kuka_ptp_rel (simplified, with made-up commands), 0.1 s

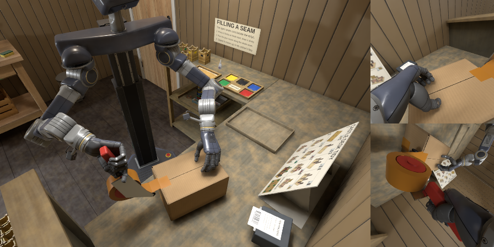R joints 50 68 -57 89 80 -56 -117, 651 -196 345, 98 6 -21, -14 91 -40, 0, tips 37 71 92, 22 56 125, 6 28 78, -9 27 75, -20 28 72. L joints 42 55 -69 89 46 -58 42, 603 101 164, 9 -43 -90, -99 3 -12, 48, tips 15 -15 124, 21 -78 125, 4 -78 125, -13 -79 121, -27 -81 109. Torso joints 612. Base. Camera 1044 -166 862, -67 31 -67, 45 89 -3

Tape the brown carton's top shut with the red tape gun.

R: PTP_REL {A1 1.03, A2 -0.35, A3 0.48, A4 0.13, A5 0.87, A6 -0.71, A7 -1.19}
L: PTP_REL {A1 -0.97, A2 -0.17, A3 0.04, A4 -0.02, A5 -0.36, A6 -0.08, A7 0.62}
L: GRIP(46.6)
SET_base({forward 0.7, left 3.4, turn_left 0.34})
